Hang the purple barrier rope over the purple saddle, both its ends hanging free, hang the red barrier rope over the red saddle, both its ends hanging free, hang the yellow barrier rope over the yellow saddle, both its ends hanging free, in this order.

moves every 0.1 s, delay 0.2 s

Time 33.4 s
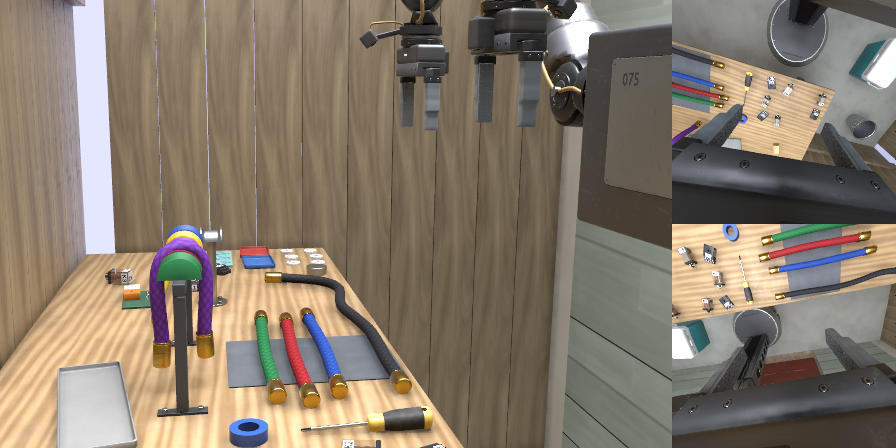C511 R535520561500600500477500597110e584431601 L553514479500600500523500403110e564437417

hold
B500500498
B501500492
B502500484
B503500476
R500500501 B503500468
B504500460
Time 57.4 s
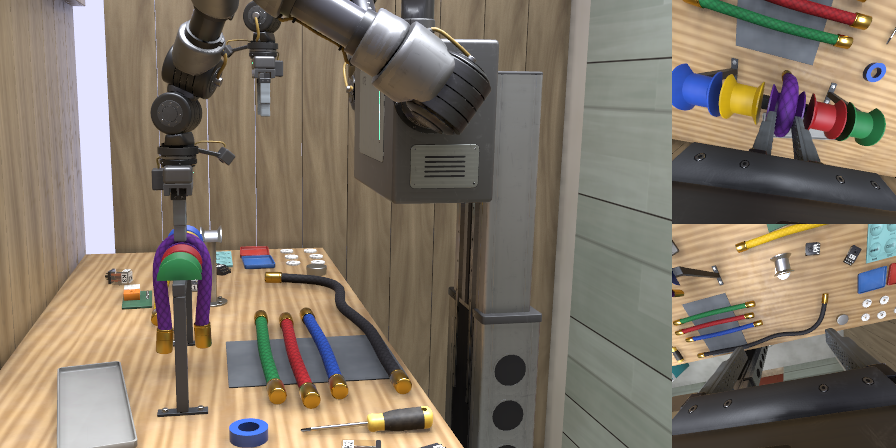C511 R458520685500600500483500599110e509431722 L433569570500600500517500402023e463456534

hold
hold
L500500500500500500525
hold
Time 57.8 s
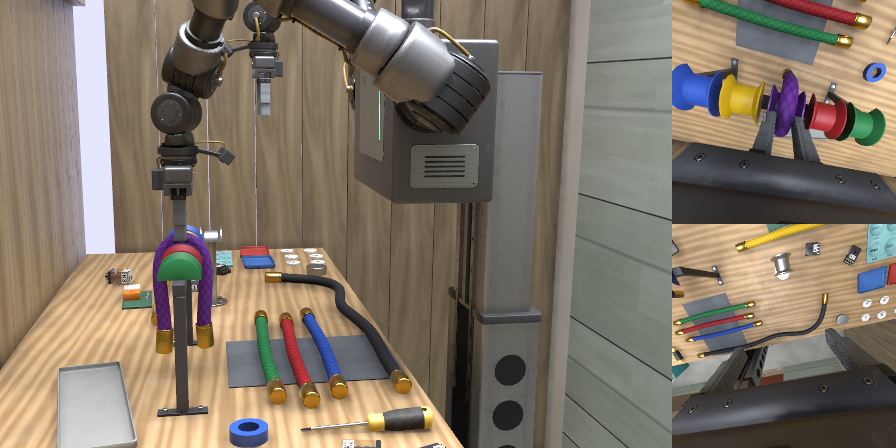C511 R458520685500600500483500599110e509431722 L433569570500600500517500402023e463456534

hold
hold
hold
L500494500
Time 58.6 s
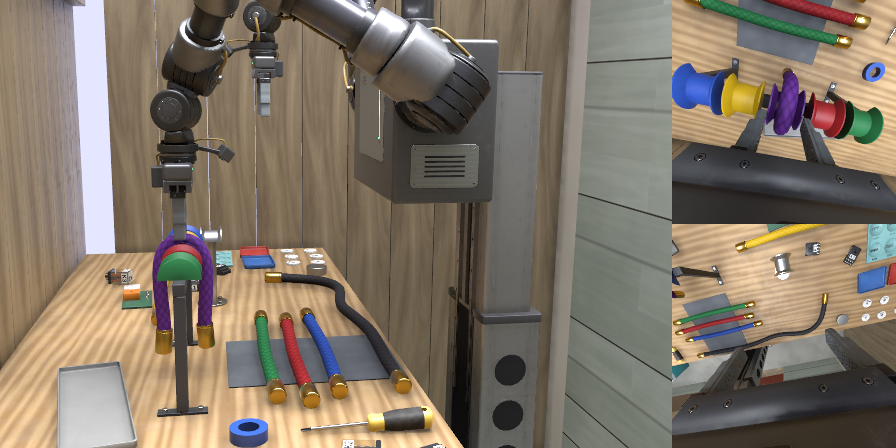C511 R458520685500600500483500599110e509431722 L433566570500600500517500402048e465452533

L500477500
L500490499
hold
hold
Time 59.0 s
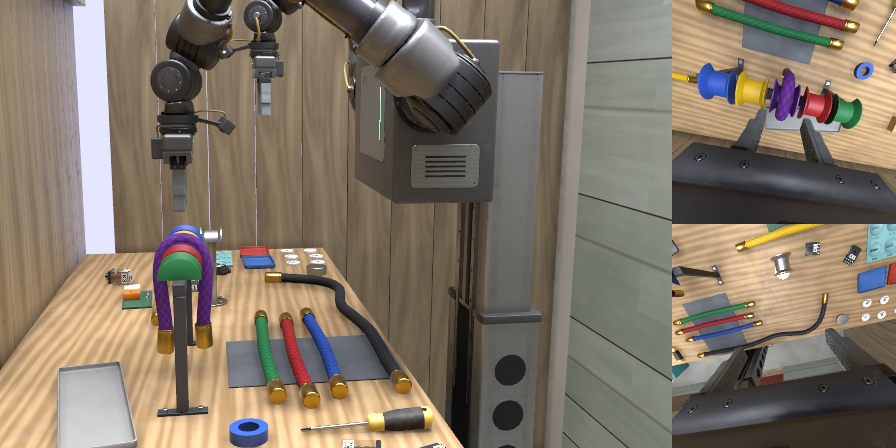C511 R459520685500600500483500599110e509431722 L433555570500600500517500402048e469446532

hold
hold
hold
hold
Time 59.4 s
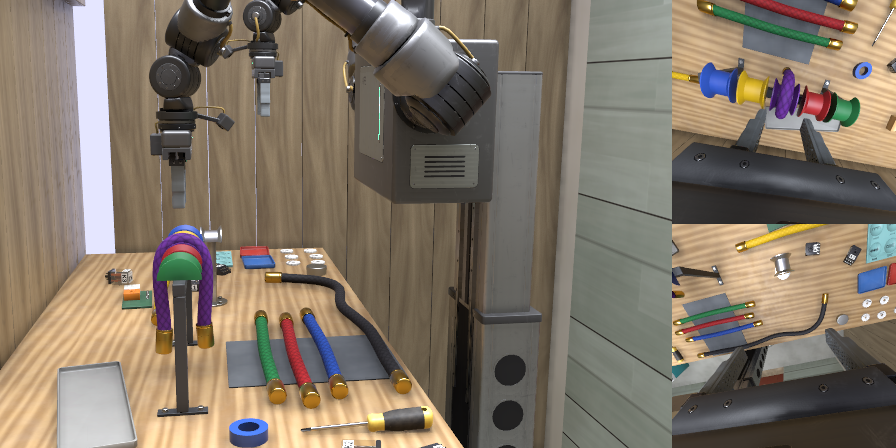C511 R458520685500600500483500599110e509431722 L433555570500600500517500402048e469446532

hold
hold
hold
hold
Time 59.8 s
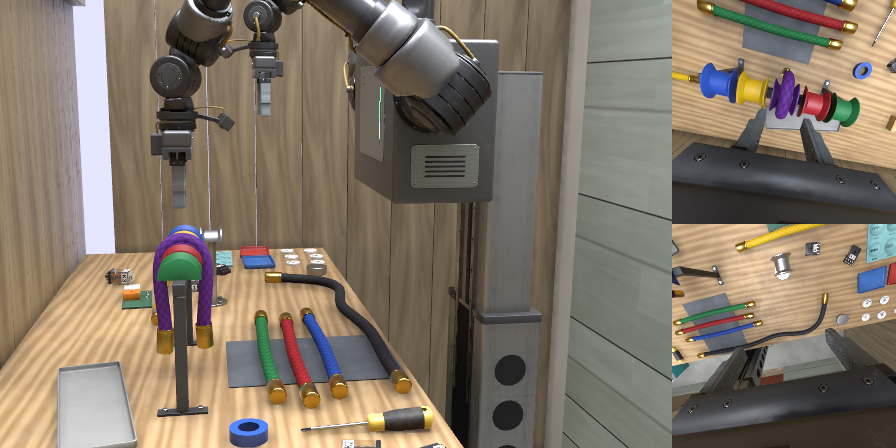C511 R458520685500600500483500599110e509431722 L433555570500600500517500402048e469446532

L503500501500498500500
L506500503500496500500
L513500505500491500500
L519500507500487500500
L525500508500483500500
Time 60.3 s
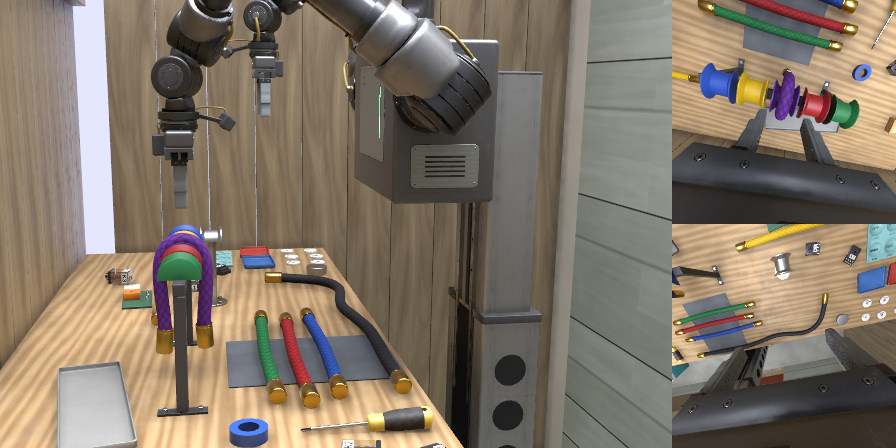C511 R458520685500600500483500599110e509431722 L434555571500600500521500402048e470446532

L528500510500481500500
L530501510500479500500
L530501511500479500500e503496503
L529502511500479500500e503496505
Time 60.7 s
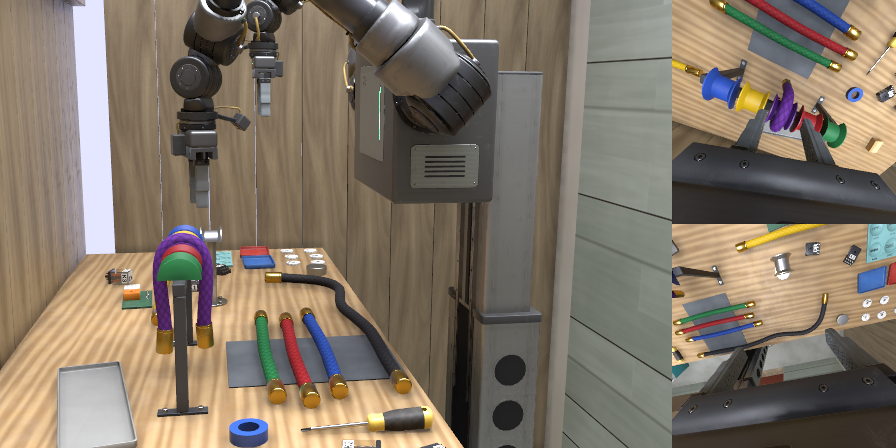C511 R458520685500600500483500599110e509431722 L444555574500600500542500409048e470445532

L528503510500479499500e502498506
L527508510501479499500e498502507
L525512509501479500500
L522518508500479500500
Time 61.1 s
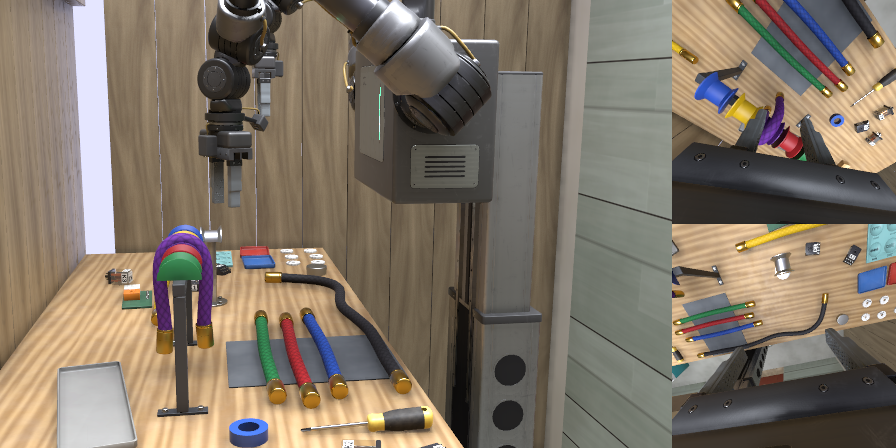C511 R458520685500600500483500599110e509431722 L455556579500600500566500425048e471444534

L520521507500479500500
L519524507500479499500
L519524507500479500500
L519525507500479500500
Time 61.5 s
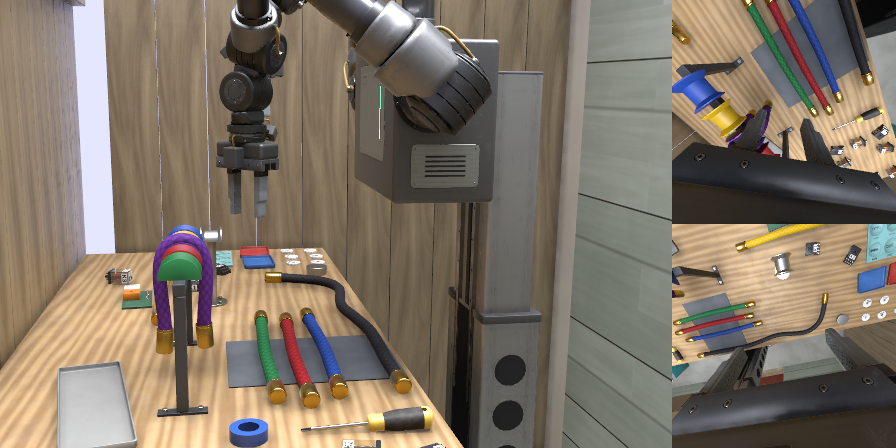C511 R458520685500600500483500599110e509431722 L463563582500600500584500446048e467449539

L519524506500479500500
L519524506500479500500
L519524506500479500500
L519525507500479500500e486530514
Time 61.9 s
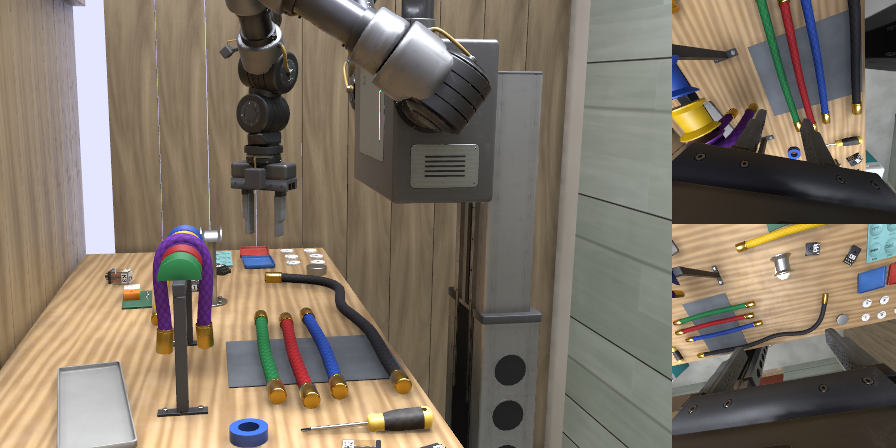C511 R458520685500600500483500599110e509431722 L470572585500600500596500472048e463456545

L519524507500480500500e484536510
L518522507500481500500e484538508
L516520506500482500500e487534509
L512516504500486500500e490529506
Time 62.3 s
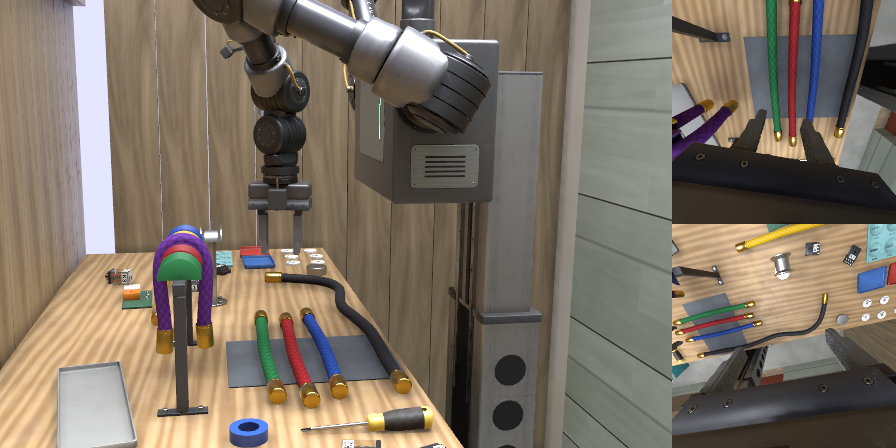C511 R458520685500600500483500599110e509431722 L478582587500600500600500499048e457469550

L508511503500491501500e493521504
L505506502
L502502500500498500500
hold
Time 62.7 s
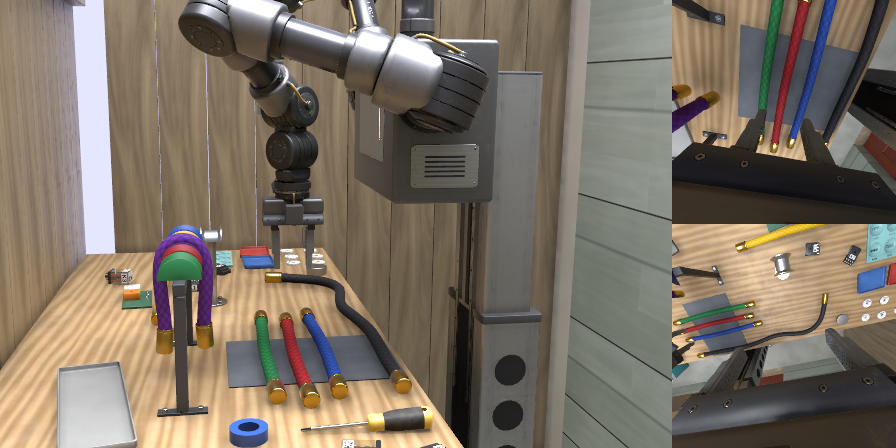C511 R458520685500600500483500599110e509431722 L482587589500600500599500516048e454478552

hold
hold
L500508500
L500517501e493525499
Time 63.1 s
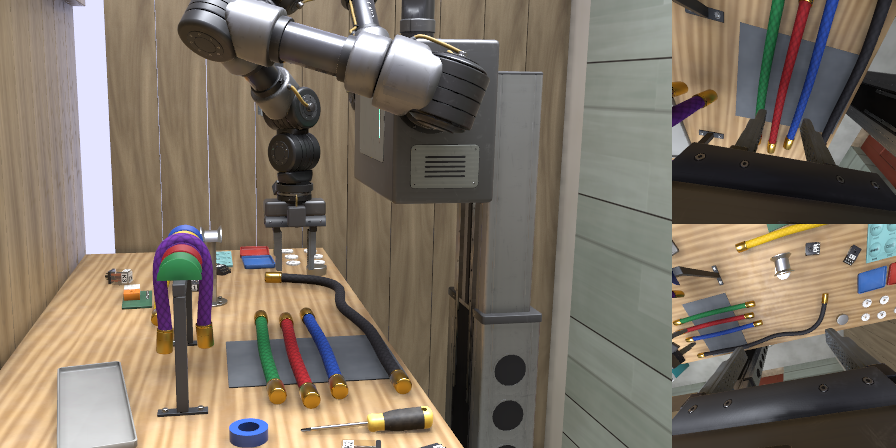C511 R458520685500600500483500599110e509431722 L482587589500600500599500517048e454478552

L500534501e487553494
L499547501e487573491
Re499500500 L499558499e491582489
L499561500e498582488
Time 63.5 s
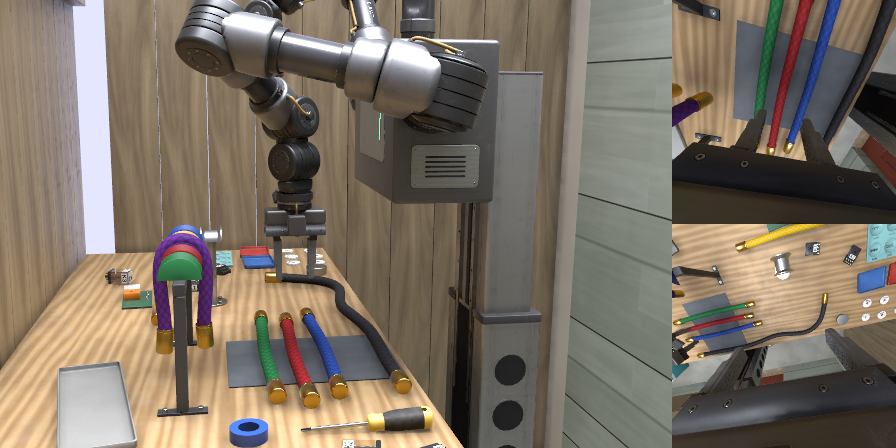C511 R459520685500600500483500599110e509431722 L482599589501600500599500517048e450495550

L500560500e504576487
L501556500e507562490
L500544499e509549490
L500531500e508538490
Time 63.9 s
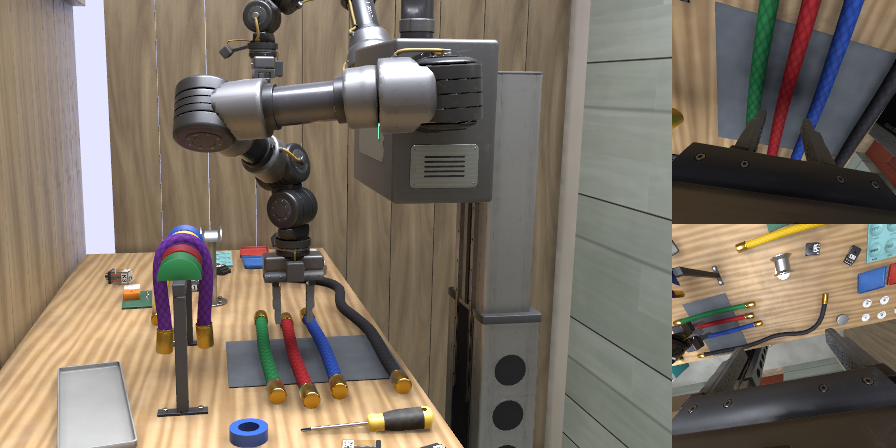C511 R458520685500600500483500599110e509431722 L482619590501600500599499517048e451523546

L500517500e506524492
L500509500
hold
hold
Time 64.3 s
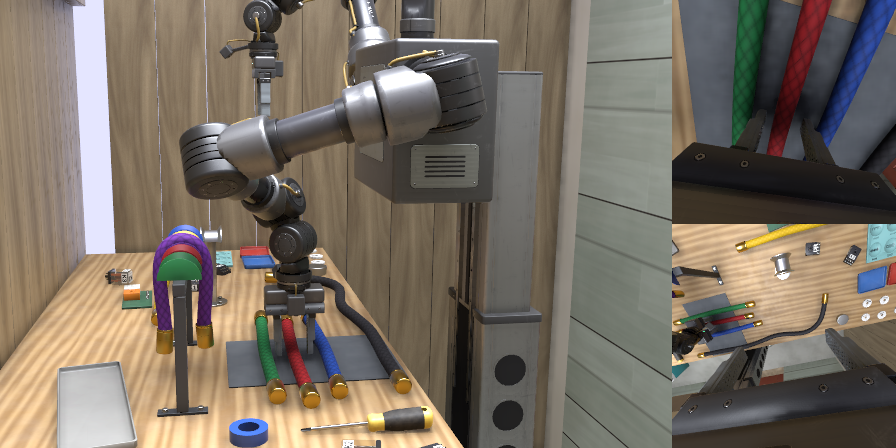C511 R458520685500600500483500599110e509431722 L482630589501600500599500517048e454534543

hold
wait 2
L500500500500499500460
L500500500500499500460
L500500500500500500460
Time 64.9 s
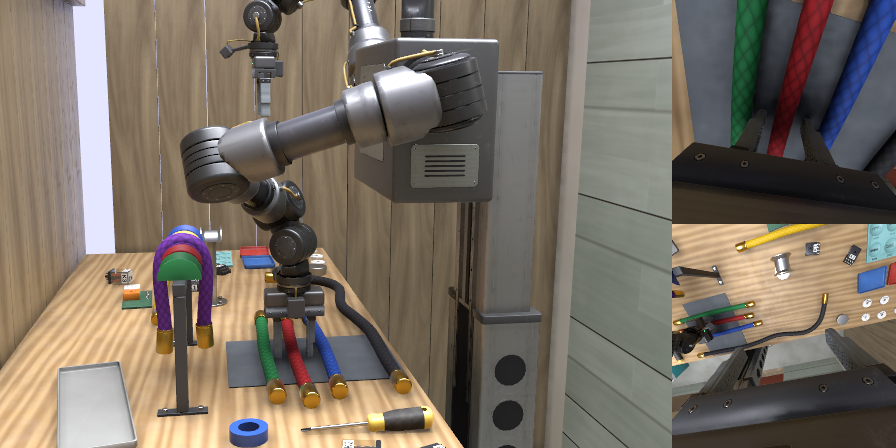C511 R458520685500600500483500599110e509431722 L482630589500600500599500517048e454534543

L500499500500500500460
hold
hold
L501499500
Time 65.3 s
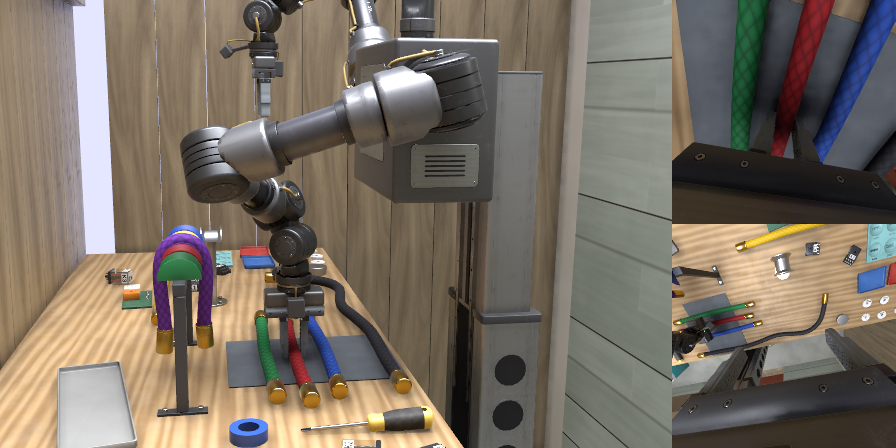C511 R458520685500600500483500599110e509431722 L482630589500600500598500517022e454534543

L501496500
L500490500
L500482499
L500474500
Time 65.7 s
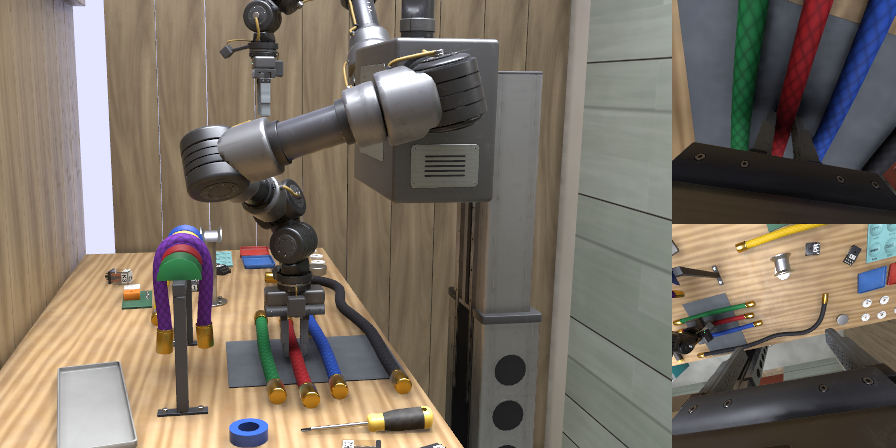C511 R458520685500600500483500599110e509431722 L482629589500600500598500518022e453533543

L500466500
L500459500e492464503
L500452500e492447508
L500448500e494440509
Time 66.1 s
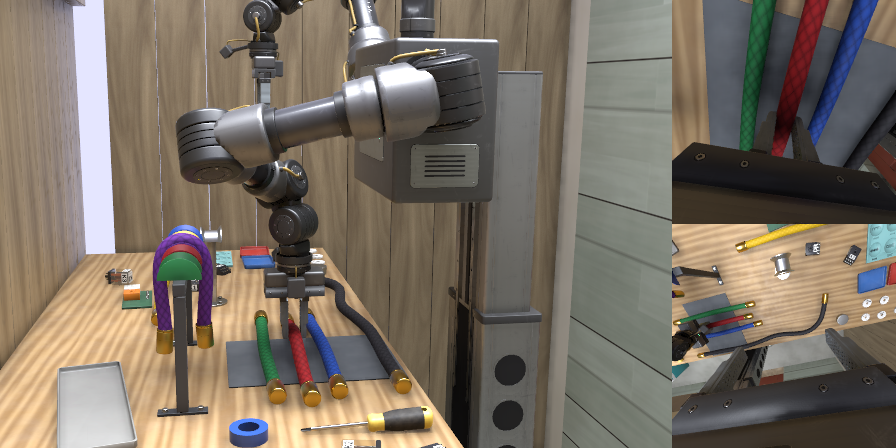C511 R458520685500600500483500599110e509431722 L482614589500600500598500518022e451523544

Re500500499 L500445500e497442505
L501446500e500449499
L500449500e502453496
L500452499500498500500e504456495
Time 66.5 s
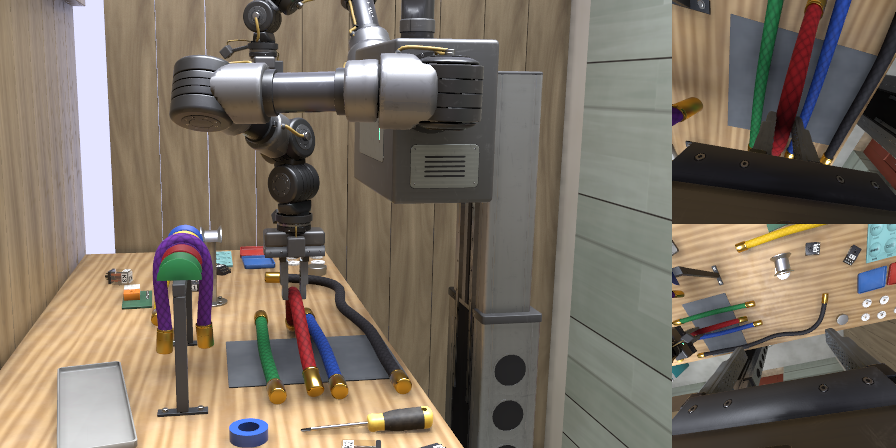C511 R458520685500600500483500599110e509431722 L482596589500600500598500518022e449501546

L500454500500496500500e506458495
L500455500500494500500e507459492
L500455501500491500500e509459492
L500454500500488500500e510460489
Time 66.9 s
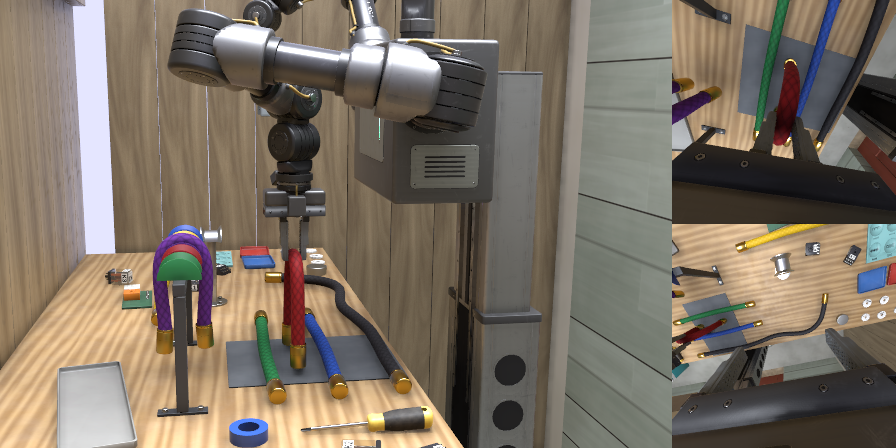C511 R458520685500600500483500599110e509431722 L482576589500600500597500523022e451485543

L500453500500486500500e512459487
L499453499500483499500e514460484
L498453498500481499500e516461482
L496452497500479500500e517462479
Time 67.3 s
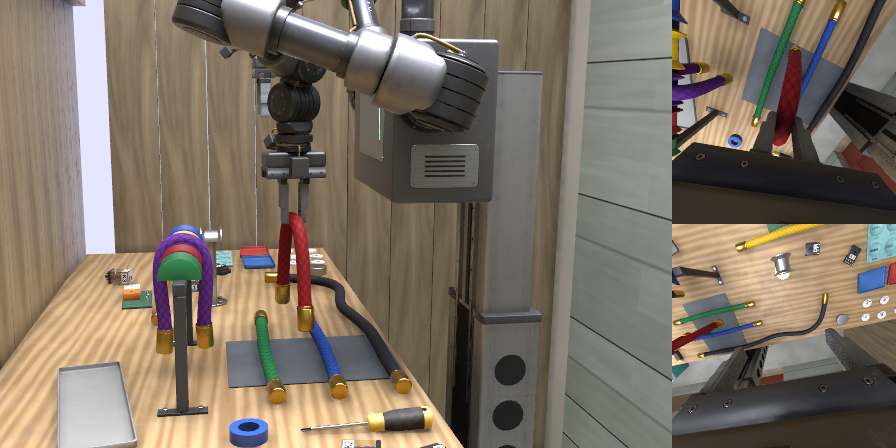C511 R458520685500600500483500599110e509431722 L481561589500600500592500539022e456470539

L494454495500480500500e518466478
L491454493500479500500e522463476
L488454491500479500500e527459474
L485455489500479500500e528463474
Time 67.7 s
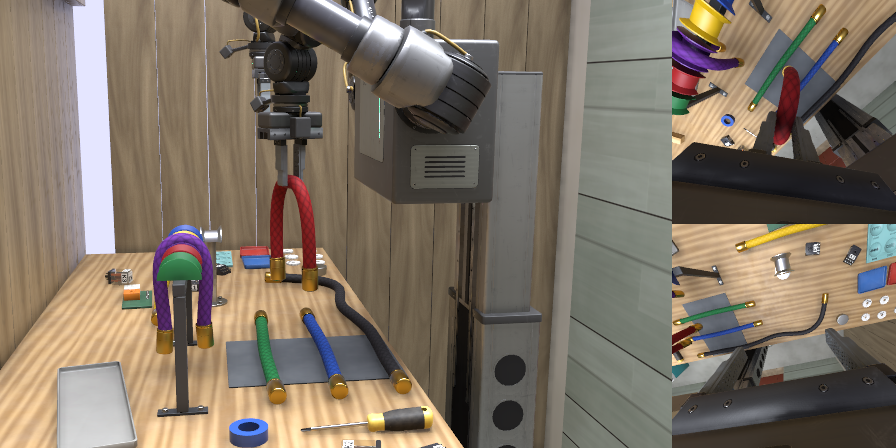C511 R458520685500600500483500599110e509431722 L479543588500600500578500563022e463456531

L483457487500479500500e525472475
L480461485500479500500e521480476
L477465483500479500500e524478479
L474471481500479500500e523480482
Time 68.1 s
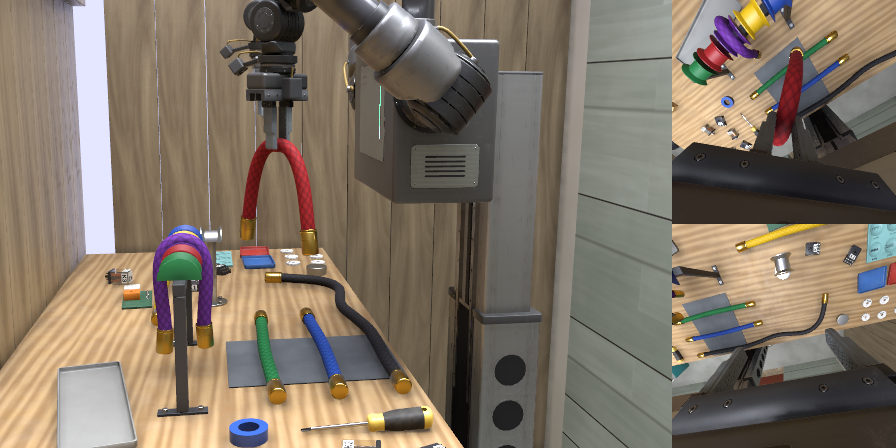C511 R458520685500600500483500599110e509431722 L473527583500600500557500582022e473444521

L472475480500479500500e521483485
L470481478500479500500e518486488
L466486476500479500500e514490490
L464491474499480500500e508496491
